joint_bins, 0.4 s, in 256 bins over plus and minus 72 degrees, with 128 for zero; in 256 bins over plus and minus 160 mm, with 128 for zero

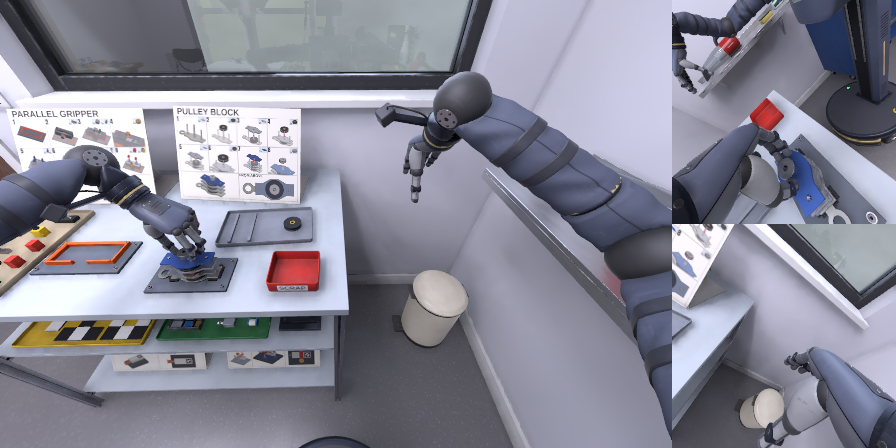R joints 87 29 -64 92 -124 95 -126, 619 -112 203, 0 0 -100, 100 0 0, 96, tips 15 -12 123, 21 106 124, 4 106 125, -13 107 122, -28 104 102. L joints 83 75 -79 88 125 -88 -82, 456 388 88, 0 0 -100, 10 100 0, 32, tips 15 -23 125, 24 -70 126, 6 -70 125, -10 -40 66, -21 -39 59. Torso joints 633. Base. Camera 134 10 492, 74 8 -66, 11 -99 0

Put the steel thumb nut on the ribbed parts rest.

128 128 128 128 128 128 128 255 128 128 128 128 128 128 128 128 128 128 128 128 128 128 128 129 110 129 113 122 93 83 84 128 128 128 128 128 128 128 128 128 128 128 128 128 128 128 128 128 128 128
